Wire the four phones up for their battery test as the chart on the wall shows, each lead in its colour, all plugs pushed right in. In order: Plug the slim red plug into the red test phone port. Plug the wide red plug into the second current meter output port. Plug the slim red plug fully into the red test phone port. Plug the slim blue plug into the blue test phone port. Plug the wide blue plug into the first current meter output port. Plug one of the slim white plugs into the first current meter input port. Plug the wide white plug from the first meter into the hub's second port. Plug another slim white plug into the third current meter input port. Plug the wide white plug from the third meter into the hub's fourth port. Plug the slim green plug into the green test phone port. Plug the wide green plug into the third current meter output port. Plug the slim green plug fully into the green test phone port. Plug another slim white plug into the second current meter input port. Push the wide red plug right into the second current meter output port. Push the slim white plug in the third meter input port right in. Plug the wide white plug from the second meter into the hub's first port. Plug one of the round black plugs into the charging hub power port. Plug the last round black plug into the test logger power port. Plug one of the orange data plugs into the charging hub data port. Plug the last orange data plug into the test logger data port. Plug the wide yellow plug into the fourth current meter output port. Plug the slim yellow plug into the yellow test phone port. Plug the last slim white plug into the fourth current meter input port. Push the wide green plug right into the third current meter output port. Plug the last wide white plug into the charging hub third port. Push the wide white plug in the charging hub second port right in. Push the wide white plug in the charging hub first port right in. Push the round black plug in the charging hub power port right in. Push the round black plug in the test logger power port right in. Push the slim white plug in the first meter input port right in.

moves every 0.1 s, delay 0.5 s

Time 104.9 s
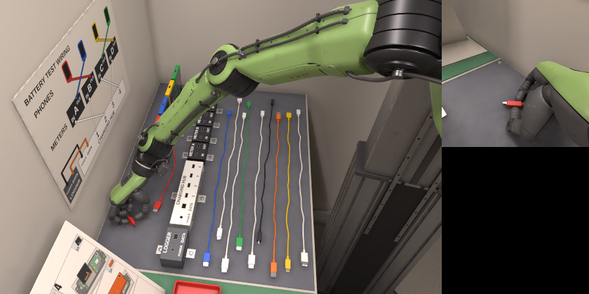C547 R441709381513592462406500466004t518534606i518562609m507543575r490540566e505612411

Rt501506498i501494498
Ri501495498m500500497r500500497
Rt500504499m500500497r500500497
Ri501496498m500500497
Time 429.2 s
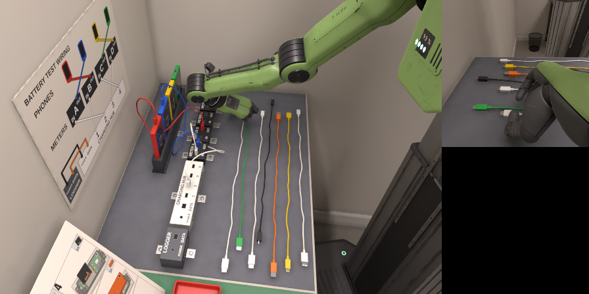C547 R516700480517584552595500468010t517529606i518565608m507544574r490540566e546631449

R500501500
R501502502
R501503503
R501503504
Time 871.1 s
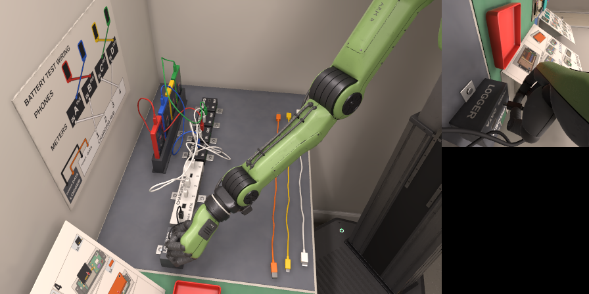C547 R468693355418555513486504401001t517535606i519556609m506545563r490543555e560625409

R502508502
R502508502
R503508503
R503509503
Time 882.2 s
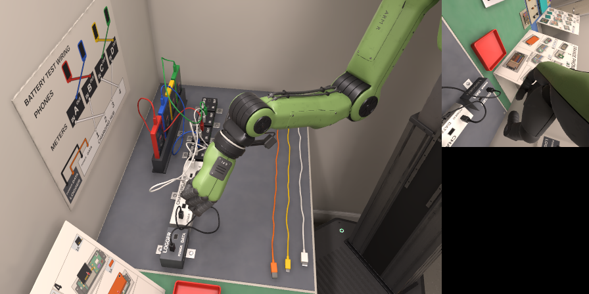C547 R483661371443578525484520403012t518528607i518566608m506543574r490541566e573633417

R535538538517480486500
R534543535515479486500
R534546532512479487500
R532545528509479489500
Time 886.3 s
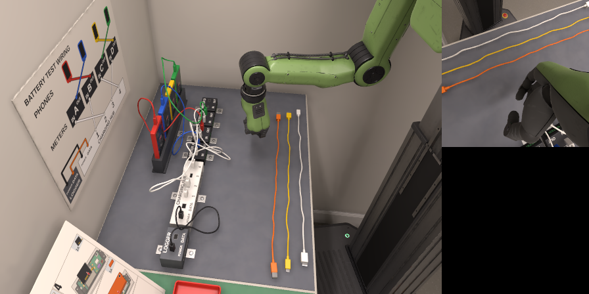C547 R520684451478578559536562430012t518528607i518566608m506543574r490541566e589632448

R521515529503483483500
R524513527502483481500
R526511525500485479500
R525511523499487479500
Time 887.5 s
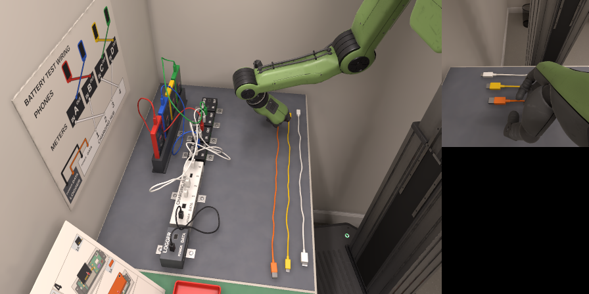C547 R540699475501584554590522463012t518528607i518566608m506543574r490541566e581630458

R500500499
hold
hold
hold
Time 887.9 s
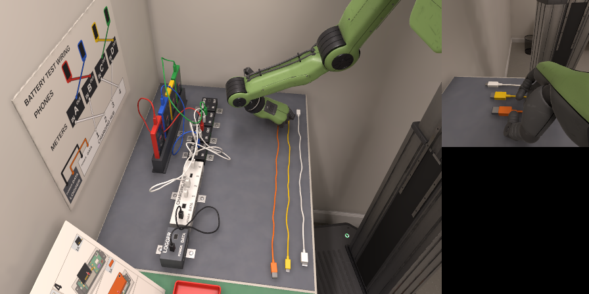C547 R544703477519584550593501464012t518528607i518566608m506543574r490541566e571627457

R500501501
R502502502
R502503504
R503504504
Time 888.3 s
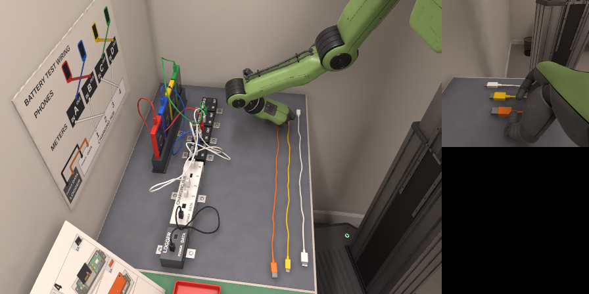C547 R545703477520584550593500463012t518528607i518566608m506543574r490541566e571627457

R502504504
R502503503
R502503503
R502504503
R501505502
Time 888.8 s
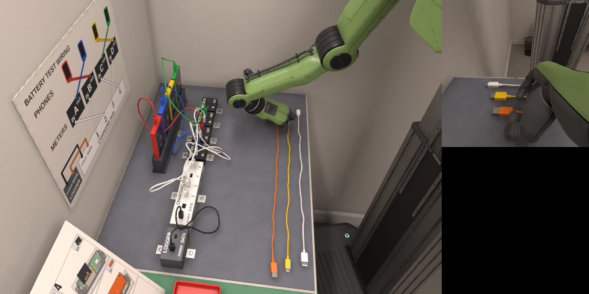C547 R545704477520584550593500464012t518528607i518566608m506543574r490541566e571627458

R500505500
R500506500
R500506500
R500505500
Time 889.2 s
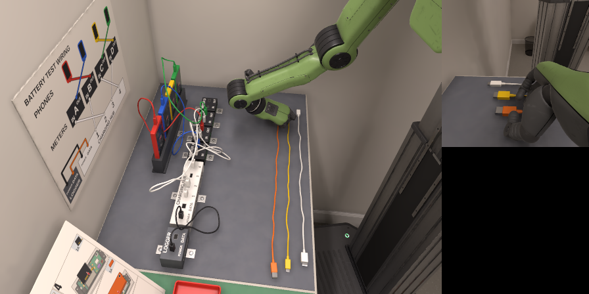C547 R546705479519584551593500464012t518528607i518566608m506543574r490541566e571627458

R499505499500500500500
R499505499
R500504499500500500500
R500500500i499500500
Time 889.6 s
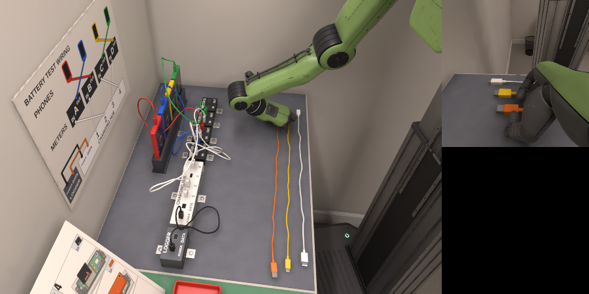C547 R546708480520584550593500464012t518528607i518566608m506543574r490541566e569626458

Ri499501500r500499500
R500500500i499501500
Rt499499500
hold
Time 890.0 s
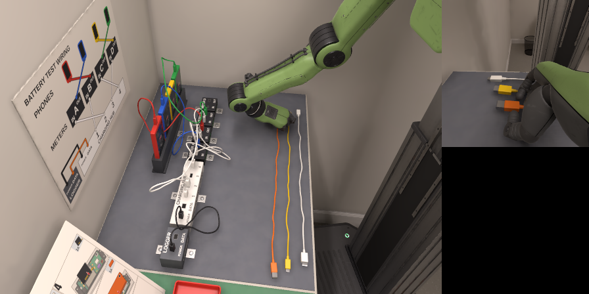C547 R546709480520584550593500463012t518528606i518566608m506543574r490541566e566625458

Ri499500500
Rt500505500i500495500
hold
hold
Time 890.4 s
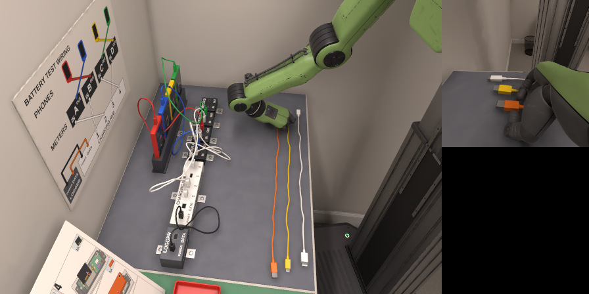C547 R546709480520584550593500463012t518528606i518566608m506543574r490540566e567626458

Ri501495500
Ri501495500
Rt500501500i501495500
Rt500502500i500495500
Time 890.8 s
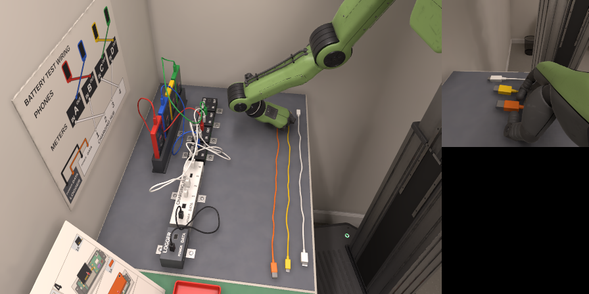C547 R546709480520584550593500463010t517529606i517565608m506543574r490540566e567626458

Rt500500499i500498499
Rt501508496i502491495m500500498r500501498
Rt502515492i503485491m500500497r500500497
Rt502516492i503485491m500500497r500500497
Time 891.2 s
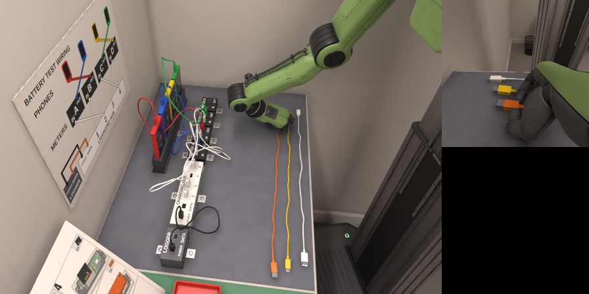C547 R546709479520584550593500463004t518532606i518560608m506543574r490540566e567626457

Rt501513494i502487493m500500497r500500497
Rt501511495i502489494m500500497r500500497
Rt501512494i503488493m500500497r500500497
Rt500511495i502489494m500500497r500500497
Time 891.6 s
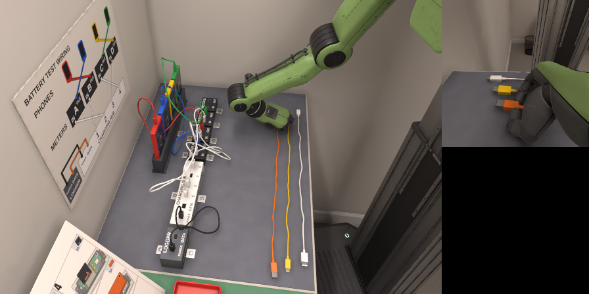C547 R546709480520584550593500463003t518533606i519558608m507543573r490540565e567626458

Rt500508496i499491495m500500497r500501497
Rm500500497r500501497
Rm500500497
Rt501511494i502489494r500501498
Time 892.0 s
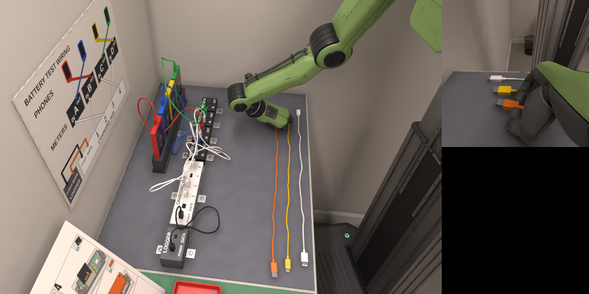C547 R546709480520584550593500463002t518534606i519558608m507543569r490540561e567626458

R497493498501502498500t501513493i503487492m500501498
R492484495503504496500t501515492i503485491r500501499
R484481491505505502500t501513493i503487492m500501499r500502499
R479484485507506512500t501509496i502491495m500501499
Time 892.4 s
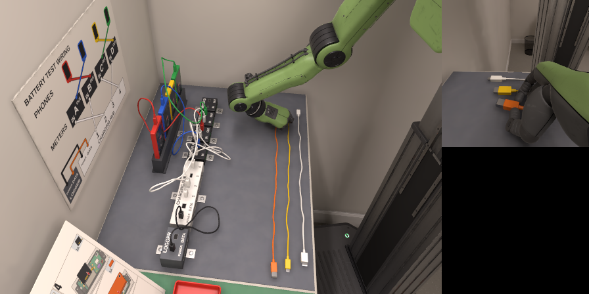C547 R546709480520584550593500463002t518533606i518558608m507544565r490541558e567626458

R481488483508506519500t501510495i502489494
R484489485507506523500t501512494i503488493
R488491487505507524500t501514492i503486491
R491491487504508525500t502516491i502485490
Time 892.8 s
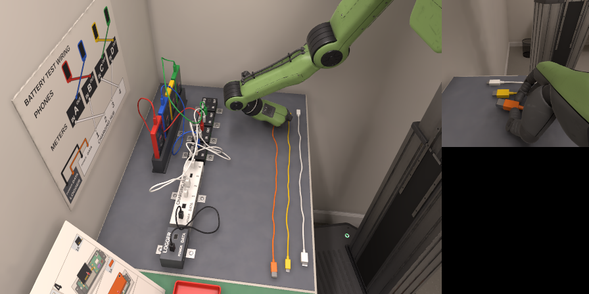C547 R544705478524582552592499460003t518533606i518558608m507544563r490542556e565625457

R493490488503509526500t502518490i500483489
R495489490502509526500t502519489i503482488
R496489492501510525500
R497490494500511525500
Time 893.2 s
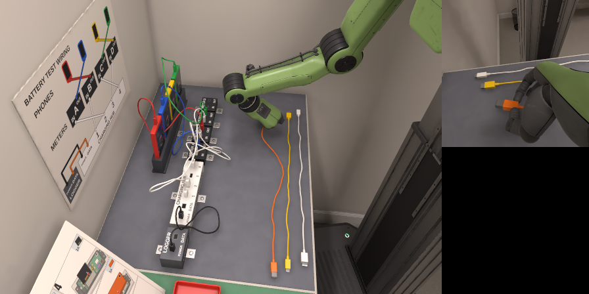C547 R535700472505581558583529453003t518534606i522557608m507545562r490544555e573628456

R497491495499511525500t502517490i503484490
R497493498497511525500t502514492i503486491
R497496500496512524500t501510495i501490494
R497499502495512524500t502511494i502489493
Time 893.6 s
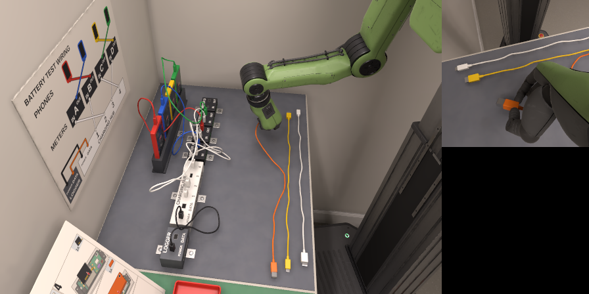C547 R532695467483576563559558445003t518533607i518558609m507545562r490544555e589631456

R497502504495510519500t502514493i503487492
R498504504497506513500t502516491i503485491
R499503502498503507500t501513493i503487493
Rt501509495i502491495
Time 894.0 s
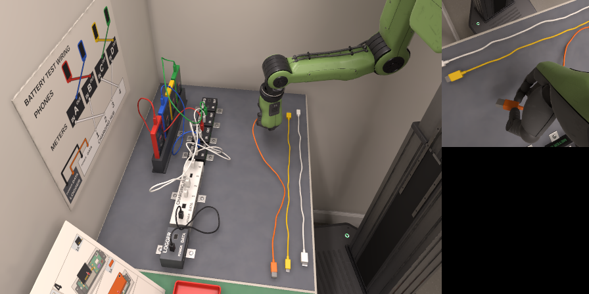C547 R530691466467569565524573436003t518533607i518558609m507545562r490544555e604631459

R500500500
hold
hold
B500500501
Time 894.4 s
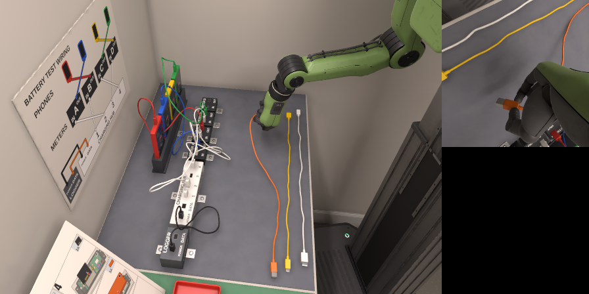C547 R528692467460563566497571430003t518533607i518558609m507545562r490544555e614629463

B499500509
B498500521
R500500499 B496500535
B495500547
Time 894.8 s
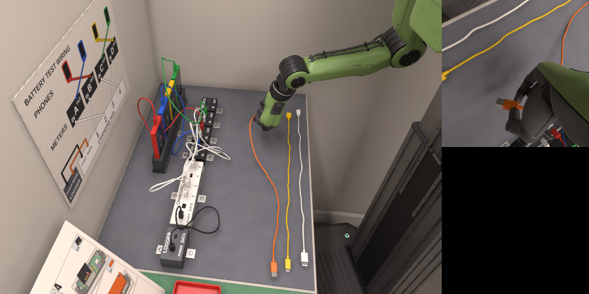C547 R528692467459563566496571430003t518533607i519558609m507545562r490544555e615629463

R499500499 B494500557
B493500566
B492499572
B491499576
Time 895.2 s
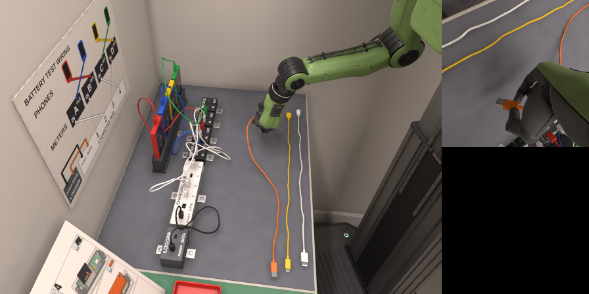C547 R526692464457563564499571430003t518533607i519558609m507545562r490544555e614629463

R501499499 B491499577
B492499576
B492499573
B493499567
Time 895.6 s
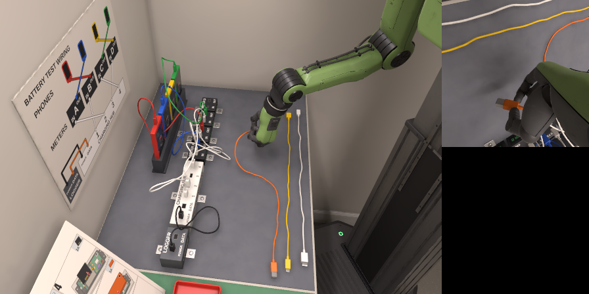C547 R520692447446563556512571431003t518533607i519558609m507545562r490544555e607629461

B494500559
R500500500 B495500548
B495500537
R500500501 B497500525
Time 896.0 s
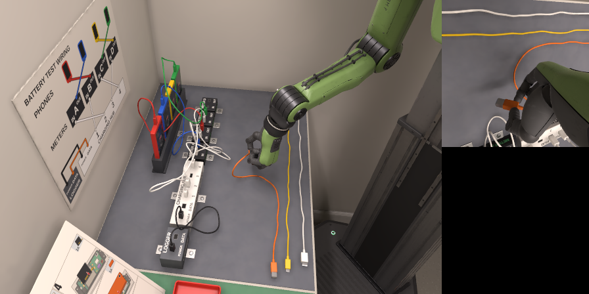C547 R517692424435563542527571435003t518533607i519558609m507545562r490544555e598629458

B499500512
R500500501
hold
hold
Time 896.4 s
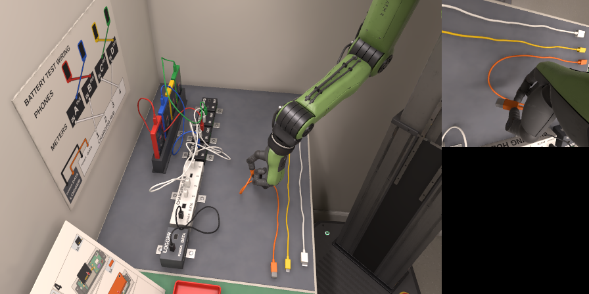C547 R518692407429563531538571440003t518533607i519558609m507545562r490544555e591629454

hold
R497499504497502503500
R492499508492504507500
R487499506487507510500
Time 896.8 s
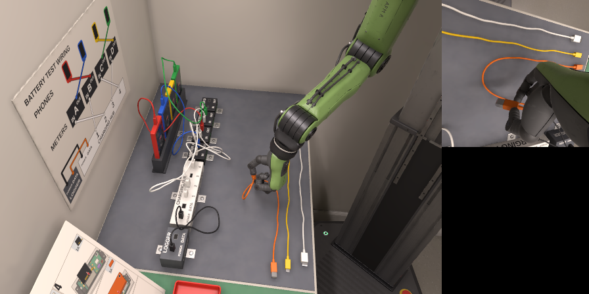C547 R518692404428563529539571442003t518533607i519558609m507545562r490544555e590629453

R483498500482509511500
R480497492478509511500
R479496485477508510500t501511494i502489493
R478496480476508508500t501513493i502487492
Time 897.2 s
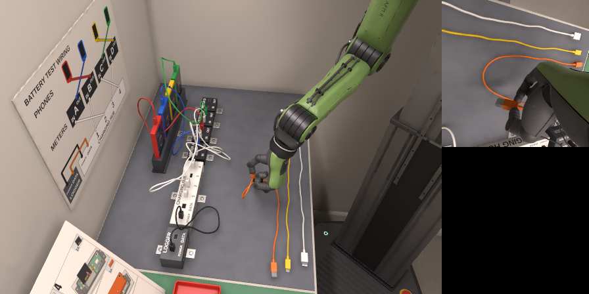C547 R517692405427562528536570439003t518533607i519558609m507545562r490544555e590628454

R477495477475507507500t501515492i502486491
R476494476475507506500t501516491i501484490
R474494475475506505500t502518489i501483488
R469494475475506505500t502517490i502484489
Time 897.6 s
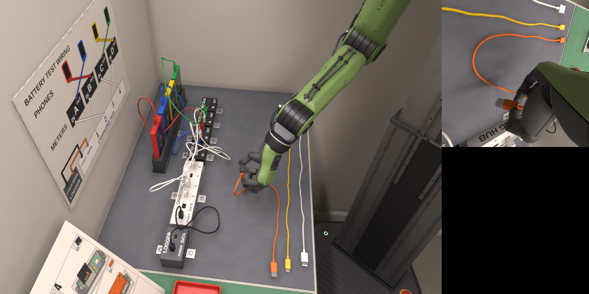C547 R509691404421557521517554418003t518533607i519558609m507545562r490544555e589625461

R465495477477505504500t502515492i502486491
R468498486485504502500t502513493i502487492
R476501496493503501500t502515492i503486491
R487501501t502514493
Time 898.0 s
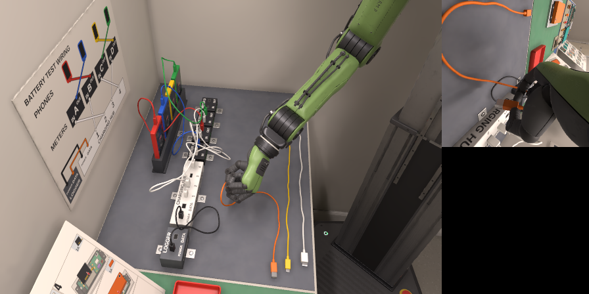C547 R498688394417555510503522402003t518534606i520558609m507545562r490544555e585626460

Rt501509495i499491494
hold
hold
Ri502491495
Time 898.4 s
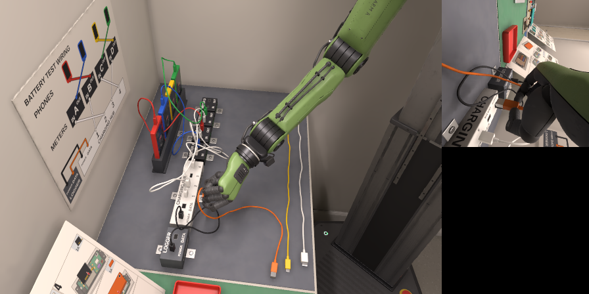C547 R485687386415553501495494400003t518534607i520558609m507545562r490544555e576628452

hold
hold
hold
hold
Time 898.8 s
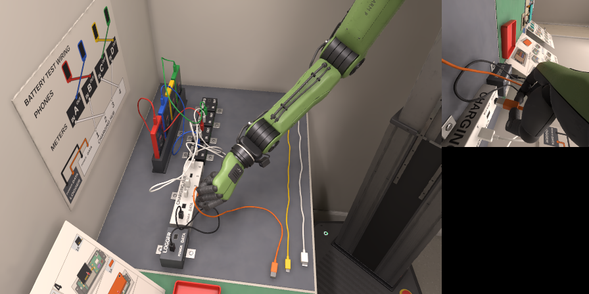C547 R483687386415552501495493400003t518533607i518558608m507545562r490544555e574628451

R495505500502499504500
R490510501504498506500t501510495i502490494
R488510501503499505500
R489507501
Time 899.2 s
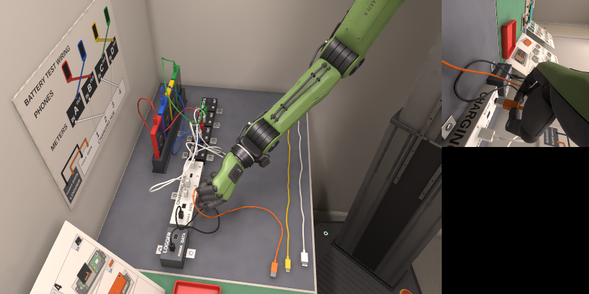C547 R483687386415552501495494400003t518533607i519558608m507545562r490544555e574628451

R490504501501501501500
R490502501
R490500501500501501500
R490500501
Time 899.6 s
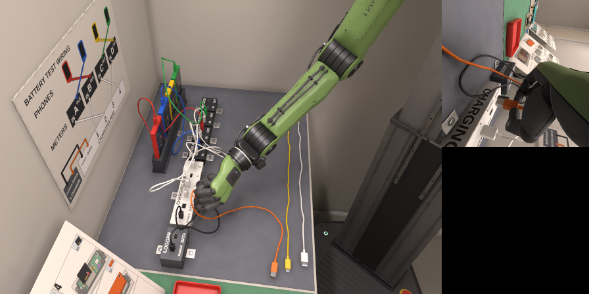C547 R480690387412548501497497400003t518533607i519558608m507545562r490544555e572628449

R492500501500501500500
R495500501
R498500500
R499500500
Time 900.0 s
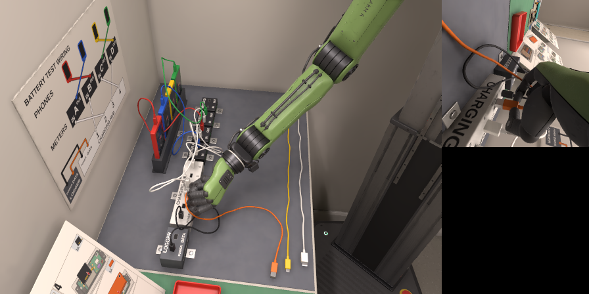C547 R475691387411546503496498400003t518534606i520558608m507545562r490544555e569628446

hold
hold
hold
hold
